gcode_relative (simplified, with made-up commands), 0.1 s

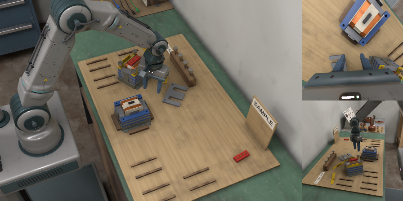R 517 39 107, -6 0 -100, -70 71 5, 47. Base. Camera 143 -849 1138, 25 61 -76, 92 -39 -1

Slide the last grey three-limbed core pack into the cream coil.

G91 G1 X14.1 Y0.2 Z-4.8 A0.3 B-0.4 C11.5 S47.3
